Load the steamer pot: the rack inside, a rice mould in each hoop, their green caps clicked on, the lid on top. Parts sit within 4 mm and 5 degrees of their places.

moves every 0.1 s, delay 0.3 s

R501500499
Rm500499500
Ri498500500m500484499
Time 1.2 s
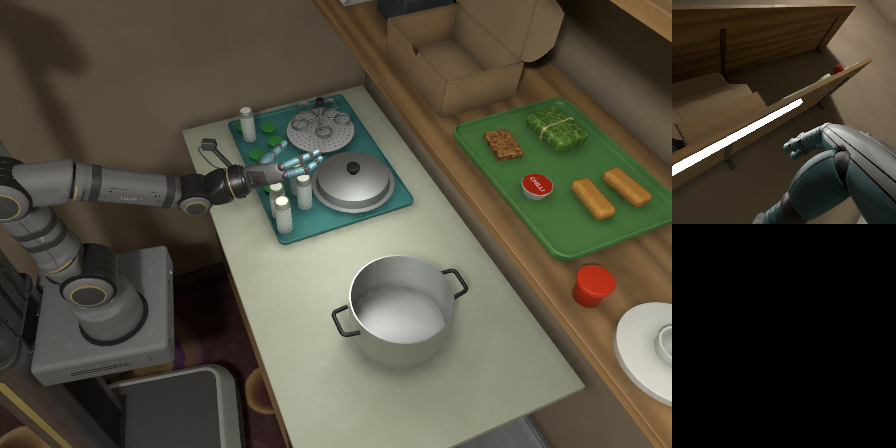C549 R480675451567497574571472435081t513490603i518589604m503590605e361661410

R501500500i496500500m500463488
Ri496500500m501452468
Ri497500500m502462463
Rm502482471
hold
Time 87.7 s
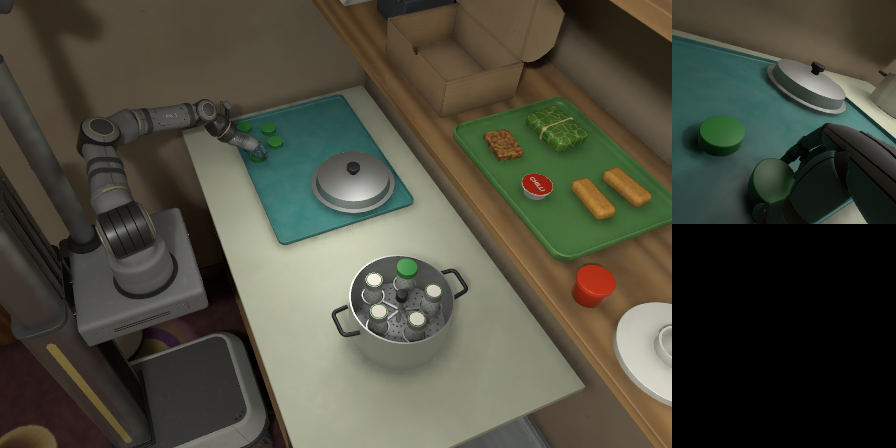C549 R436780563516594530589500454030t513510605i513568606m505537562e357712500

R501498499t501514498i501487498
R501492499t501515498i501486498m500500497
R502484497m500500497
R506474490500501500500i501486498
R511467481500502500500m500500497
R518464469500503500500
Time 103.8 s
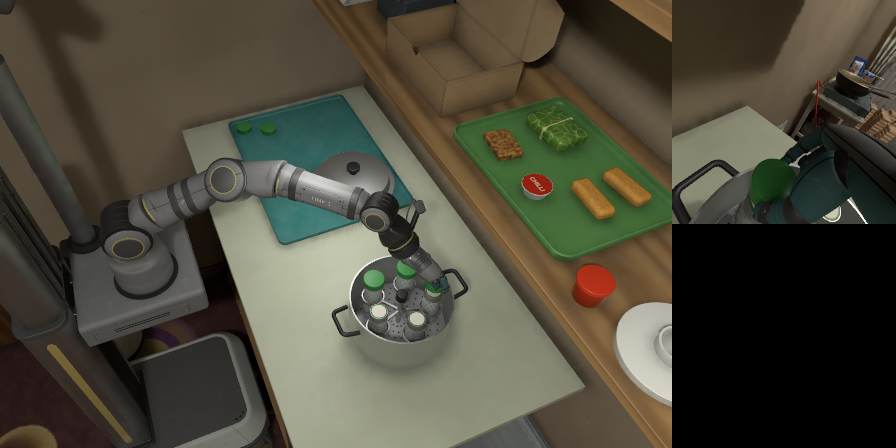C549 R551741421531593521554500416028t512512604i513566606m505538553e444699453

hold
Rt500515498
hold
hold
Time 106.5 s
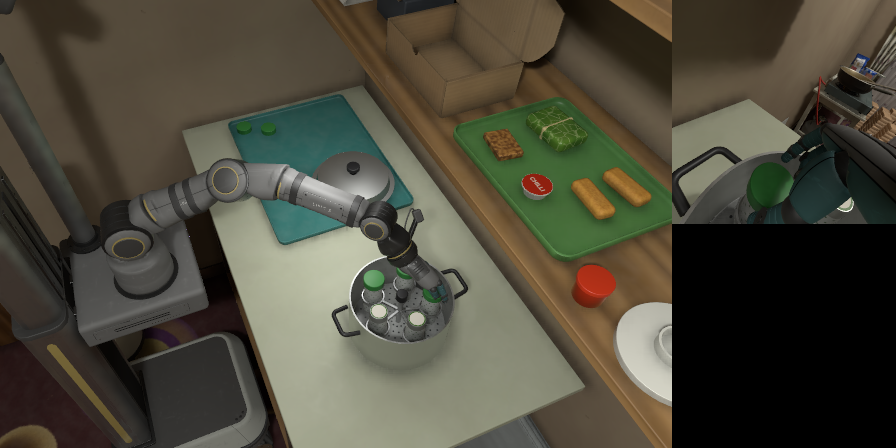C549 R550746422531593521554501416040t513503605i513575606m505537561e444700455

R467488553500495501500e465473538
R466494555500494501500e463477535
R466499555500493501500e463481530
R466502555500492500500
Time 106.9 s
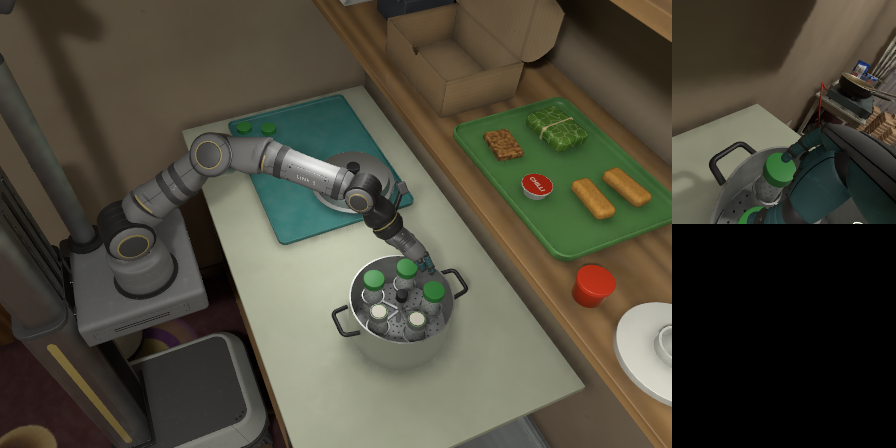C549 R541737435531593521558500418041t513503605i513575606m505537562e436690464

R466504555500492500500
R467506555500492501500
R467507555500492501500
R467508555500491501500
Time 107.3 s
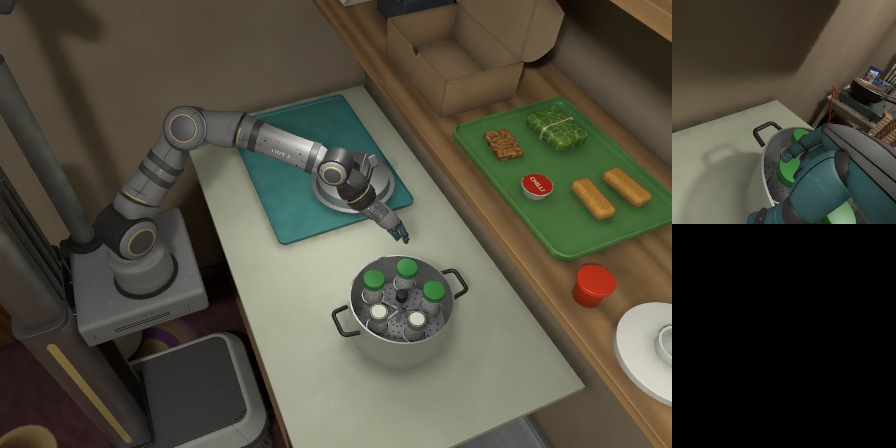C549 R528737455529593524565500424041t513503605i513575606m505537562e422682475

R467507554500490500500
R467507554500490500500
R467508554500490500500
R467508554500491501500
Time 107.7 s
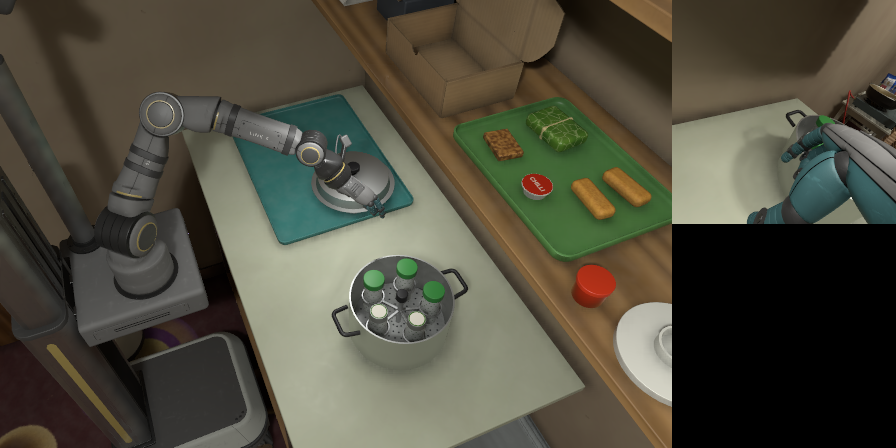C549 R516740476526593527573500431041t513503605i513575606m505537562e408678481

R467508554500491501500
R467508554500490501500
R467508554500490500500
R468508554501490500500
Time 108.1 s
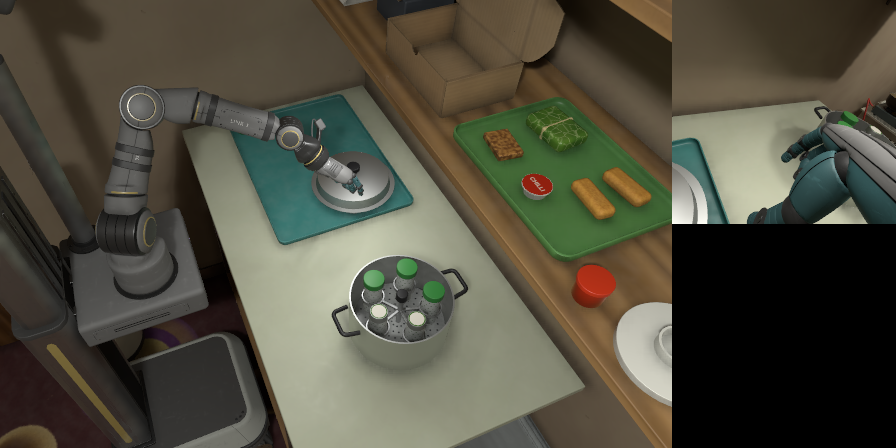C549 R503742495522593529580500441041t513503605i513575606m505537562e397677485

R468508554501490500500
R467508554501490501500e478510510
R467507554500490500500
R467507555500490500500
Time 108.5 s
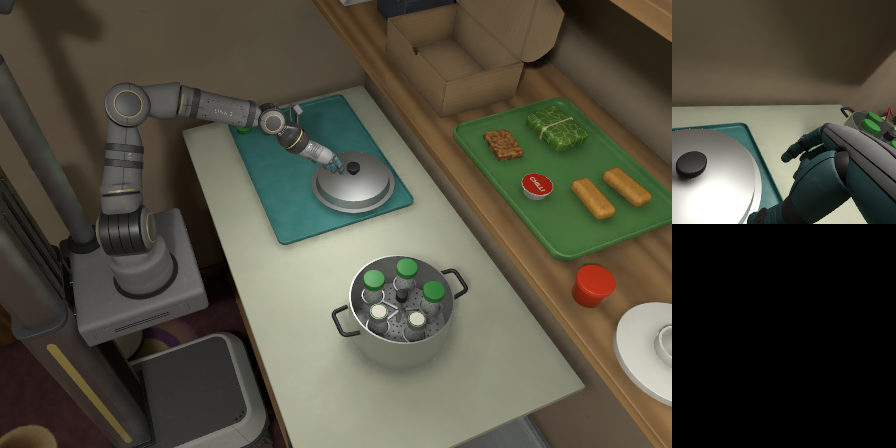C549 R490745515519593532587499451041t513503605i513575606m505537562e387679489

R467508554500490500500
R467508554500491501500
R468508554500491500500
R468509554501491500500
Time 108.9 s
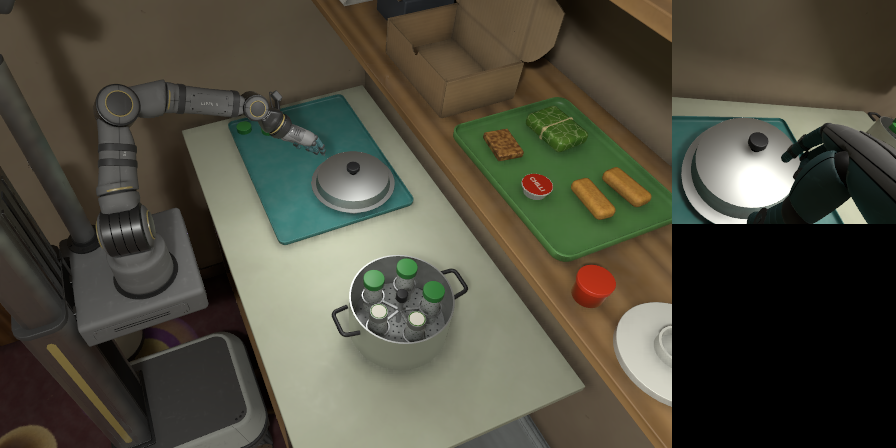C549 R477748535514593534593499462041t513503605i513575606m505537562e379683492

R468511554501492500500
R467512553501492501500
R468514553500493500500
R468516552500493500500
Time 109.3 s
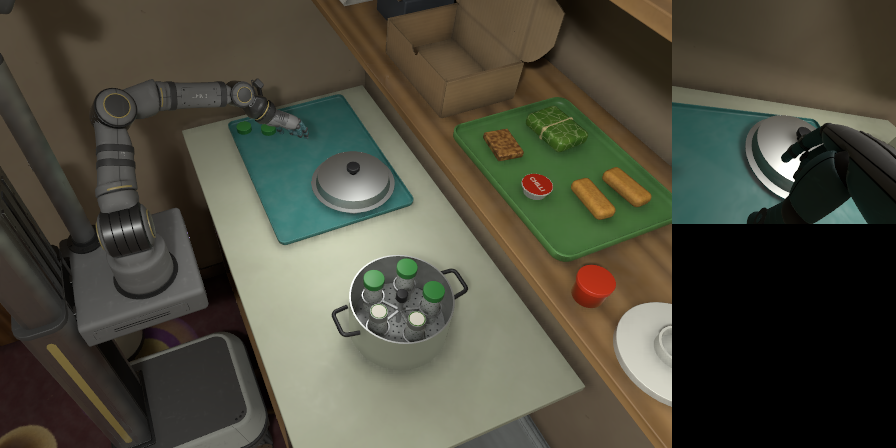C549 R466751553511593535596499472041t513503605i513575606m505537562e374689496

R469520552500494500500
R470523550501495500500
R475528542501496500500
R480532533501497500500
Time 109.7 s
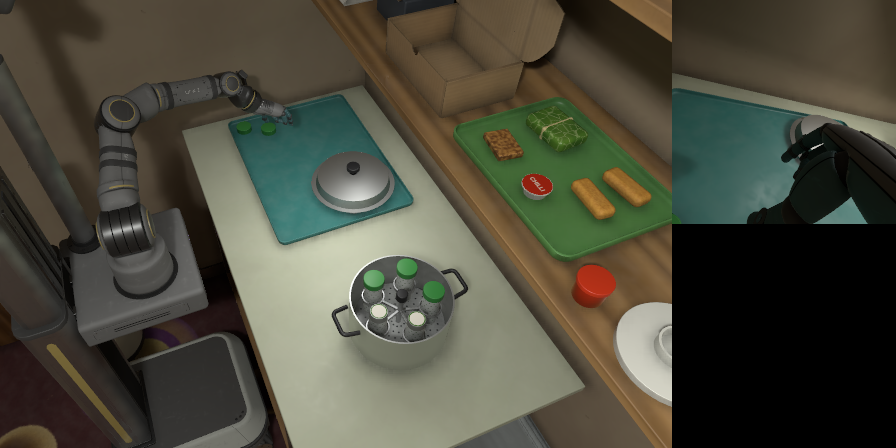C549 R452757575507593536598499482041t513503605i513575606m505537562e373697501

R488530520
R494524510
R499514502500499501500
R500506500
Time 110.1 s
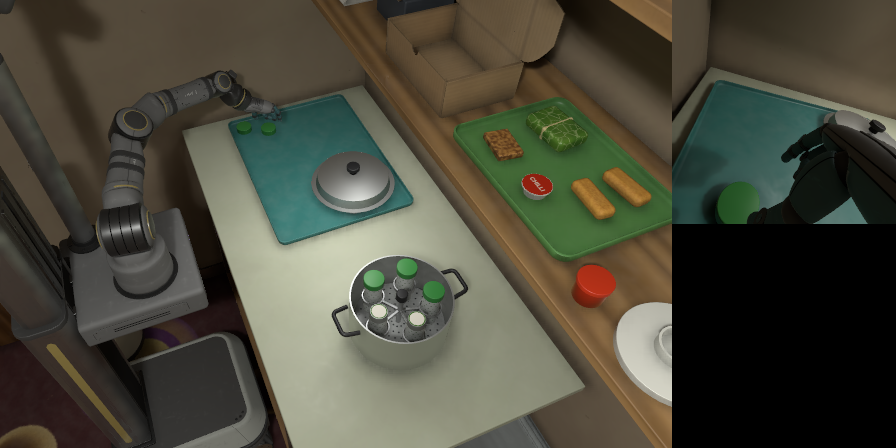C549 R443766588506593536599499486041t513503605i513575606m505537562e375710505

hold
hold
hold
hold
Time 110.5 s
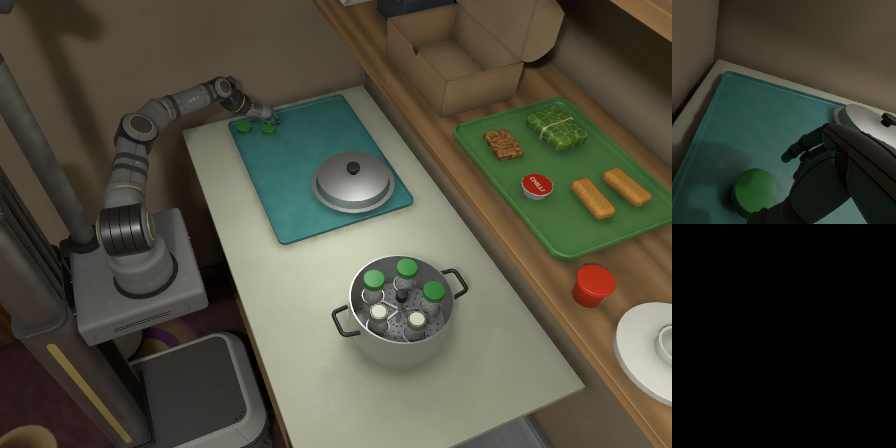C549 R441773591505593536599500487041t513503605i513575606m505537562e377714507

hold
R501499498
hold
hold
R501499499
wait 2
R501505502501500500500
R501511505
R502517507
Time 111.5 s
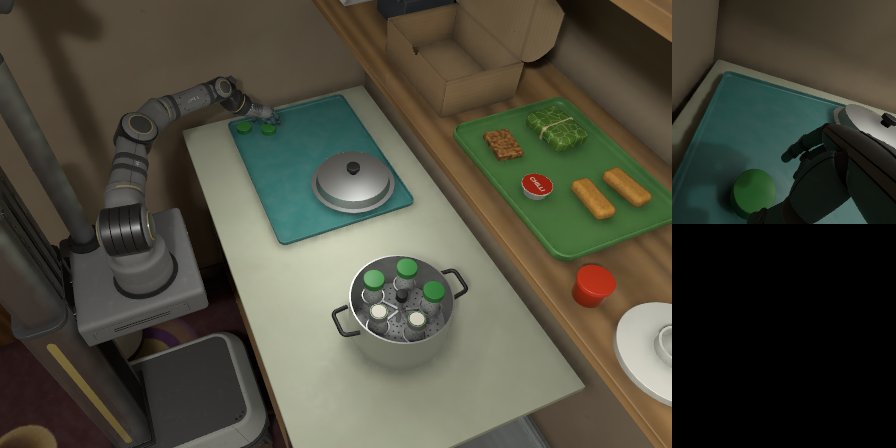C549 R442773591505593536599500487041t513503605i513575606m505537562e377714507

R502518507t500501500i500499500
R502514505t500504500i500497500
R501508502
R501503501i499497500
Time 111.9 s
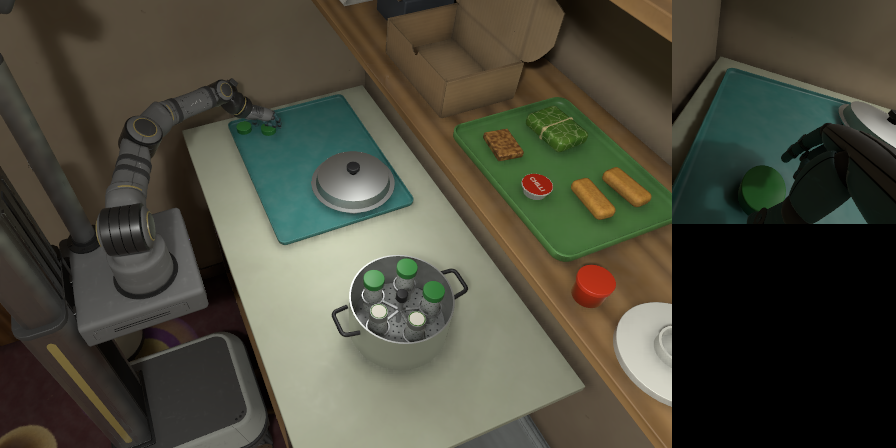C549 R442776593505593537599500487041t513503605i513575606m505537562e379717507

Rt499503500i499497500
Rt500503500i500497500
Rt500503500i500497500
Rt500503500i500497500
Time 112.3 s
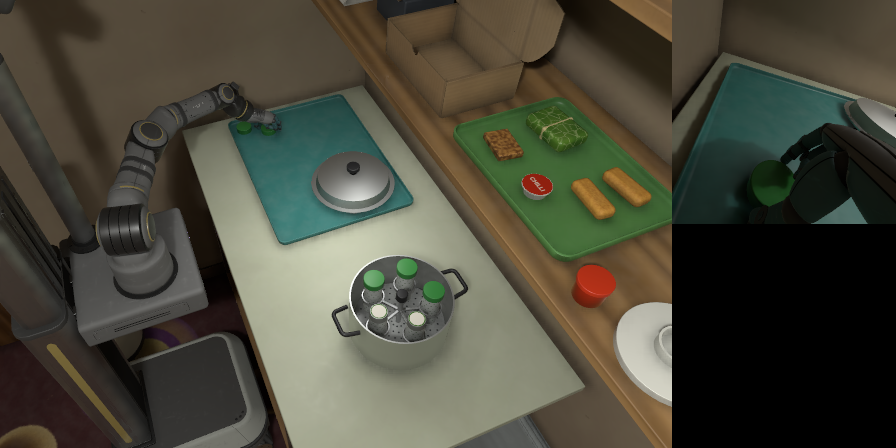C549 R442780594505593537599500487036t513506605i513572606m505537562e381721508

Rt500504500i500496500
Rt500504500
Rt500504500i500495500
Ri500496499
R500498499t500509499i501491499m500500497
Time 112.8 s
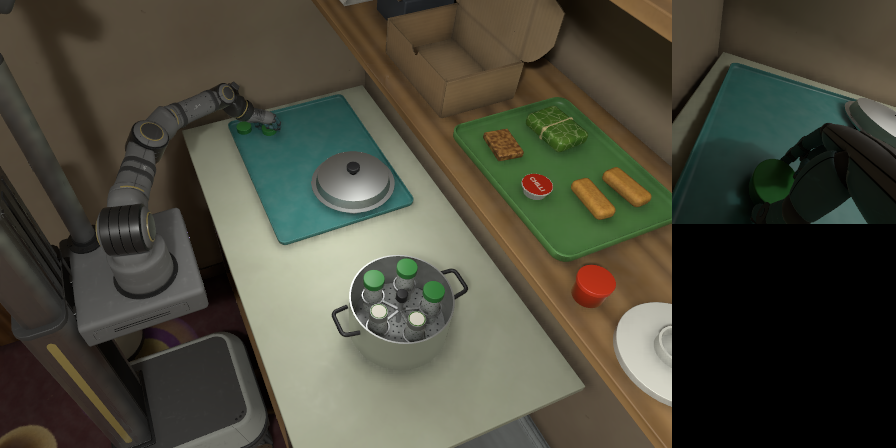C549 R442780594505593537599500487029t513510605i513568606m505537562e381721508

R501491498t501514498i502487498
R502482496
R505471488500501500500t501515498i501485498m500500497
R509464478500502500500
R514461464500503500500m500500497e477463490
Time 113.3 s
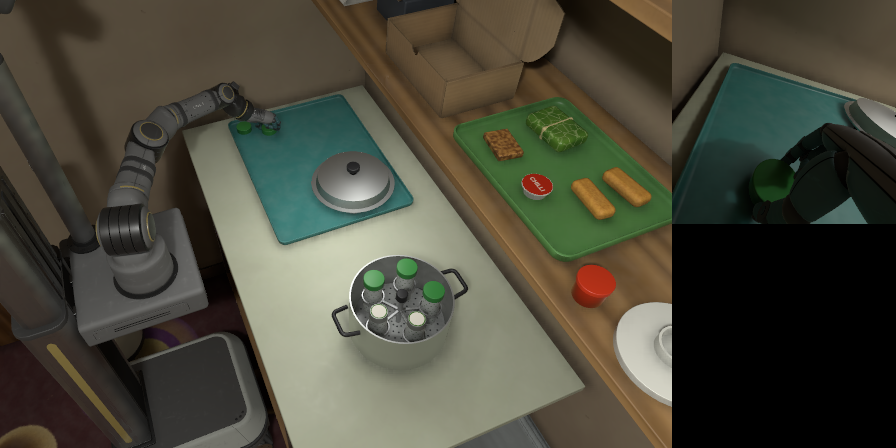C549 R442780594505593537599500487028t513511605i513566605m505537561e381720508

R518464454500504500500m500500497e477461486
R521469446500506500500
R522473443500507500500
R523477441500507500500m500500498
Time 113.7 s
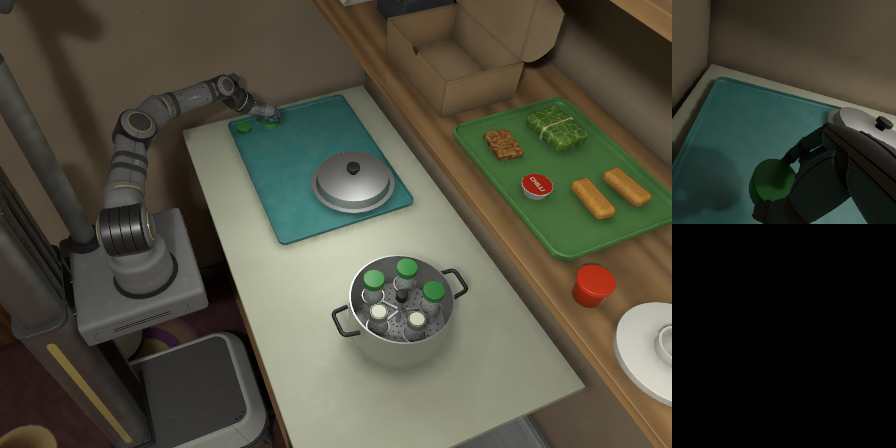C549 R445768587506593537599500485027t513512605i513566606m505537557e376710505

R523479441500508500500
R524481440499509500500
R524483440499509500500m500501499
R524485440499509500500
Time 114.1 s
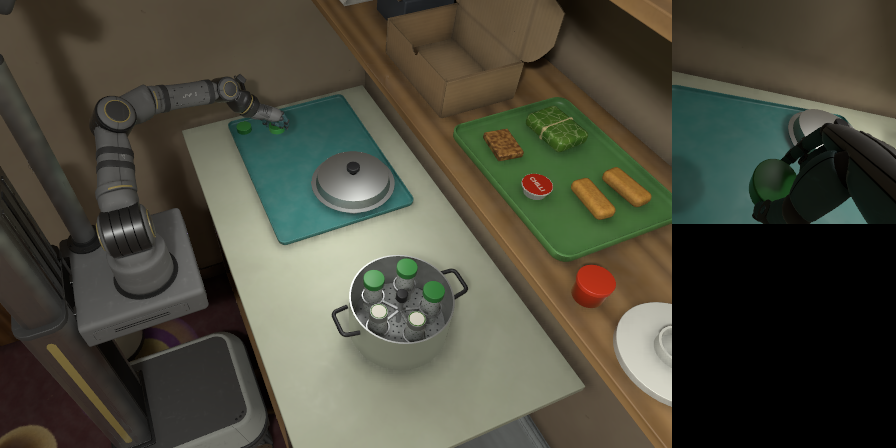C549 R453757568508592537598500478027t513512605i512566606m505537555e370695499

R525486439499510500500
R524487439500510500500
R524488439500511500500
R524489439500511500500
